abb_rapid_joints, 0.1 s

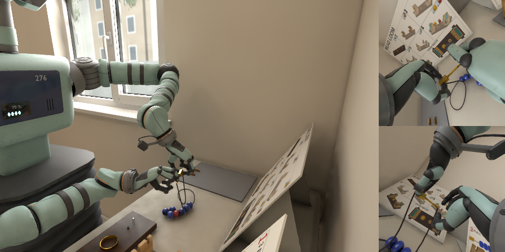R joints 36 8 -72 87 -42 -79 132, 467 107 914, 79 33 -51, 56 -8 82, 13, tips 14 21 91, 14 58 92, 6 36 62. L joints 83 54 -94 117 72 -91 123, 459 168 915, -10 14 -99, -99 -11 8, 1, tips 16 -29 90, 15 -48 91, 5 -37 53. Torso joints 291. Base. Camera 686 -384 1242, -33 91 -27, 94 34 0
T_ROB_R: MoveAbsJ [36.3,7.8,-71.8,87.4,-42.3,-79.3,131.5], vmax, fine, tool0;
T_ROB_R: g_MoveTo 13.3;
T_ROB_R: Set_thumb [14.2,21.1,90.6];
T_ROB_R: Set_index [14.2,57.8,91.8];
T_ROB_R: Set_middle [5.6,36.3,61.7];
T_ROB_L: MoveAbsJ [82.5,54.3,-94.5,116.8,72.2,-91.4,122.7], vmax, fine, tool0;
T_ROB_L: g_MoveTo 1.1;
T_ROB_L: Set_thumb [15.7,-29.1,89.7];
T_ROB_L: Set_index [15.4,-48.2,90.6];
T_ROB_L: Set_middle [5.4,-37.5,52.9];
Set_torso [291.4];
Set_base [0.0,0.0,0.0];

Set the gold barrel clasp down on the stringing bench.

T_ROB_R: MoveAbsJ [33.7,15.0,-72.7,95.8,-42.1,-80.4,131.5], vmax, fine, tool0;
T_ROB_R: g_MoveTo 13.7;
T_ROB_R: Set_thumb [13.7,20.5,90.8];
T_ROB_R: Set_index [13.7,57.9,91.6];
T_ROB_R: Set_middle [5.6,36.6,61.6];
T_ROB_L: MoveAbsJ [82.6,54.3,-94.5,116.9,72.3,-91.5,122.8], vmax, fine, tool0;
T_ROB_L: g_MoveTo 0.0;
T_ROB_L: Set_thumb [18.2,-46.7,79.4];
T_ROB_L: Set_index [19.6,-31.7,79.6];
T_ROB_L: Set_middle [5.4,-37.5,52.8];
